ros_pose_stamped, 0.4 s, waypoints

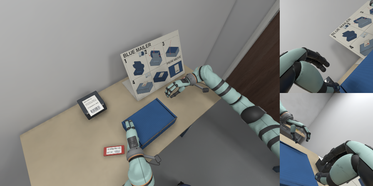R 610 -197 145, 6 65 -76, 36 70 62, 16, tips 13 25 104, 18 53 105, 4 54 105. L 595 59 127, 65 -26 -72, -69 21 -69, 38, tips 13 -18 104, 18 -70 105, 4 -68 105. Base. Camera 389 161 695, 48 -36 -80, -61 -80 -1
right_pose: {position: {x: 0.6100, y: -0.1968, z: 0.1449}, orientation: {x: -0.182, y: -0.920, z: -0.345, w: 0.037}}
right_gripper: {position: 0.0156}
right_thumb: {thumb_x: 0.0127, thumb_y: 0.0251, thumb_z: 0.1040}
right_index: {index_x: 0.0179, index_y: 0.0530, index_z: 0.1049}
right_middle: {middle_x: 0.0037, middle_y: 0.0536, middle_z: 0.1048}
left_pose: {position: {x: 0.5949, y: 0.0591, z: 0.1266}, orientation: {x: -0.544, y: 0.751, z: -0.317, w: 0.200}}
left_gripper: {position: 0.0378}
left_thumb: {thumb_x: 0.0129, thumb_y: -0.0185, thumb_z: 0.1044}
left_index: {index_x: 0.0178, index_y: -0.0700, index_z: 0.1049}
left_middle: {middle_x: 0.0037, middle_y: -0.0676, middle_z: 0.1050}
base: {forward: 0.0000, left: 0.0000, turn_left: 0.000}

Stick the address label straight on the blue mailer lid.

right_pose: {position: {x: 0.6302, y: -0.1599, z: 0.1282}, orientation: {x: -0.079, y: -0.948, z: -0.307, w: -0.024}}
right_gripper: {position: 0.0142}
right_thumb: {thumb_x: 0.0132, thumb_y: 0.0251, thumb_z: 0.1050}
right_index: {index_x: 0.0173, index_y: 0.0528, index_z: 0.1054}
right_middle: {middle_x: 0.0037, middle_y: 0.0530, middle_z: 0.1056}
left_pose: {position: {x: 0.6985, y: 0.1125, z: 0.1220}, orientation: {x: -0.567, y: 0.687, z: -0.385, w: 0.243}}
left_gripper: {position: 0.0264}
left_thumb: {thumb_x: 0.0128, thumb_y: -0.0228, thumb_z: 0.1037}
left_index: {index_x: 0.0177, index_y: -0.0592, index_z: 0.1046}
left_middle: {middle_x: 0.0037, middle_y: -0.0591, middle_z: 0.1048}
base: {forward: -0.0001, left: -0.0001, turn_left: 0.000}
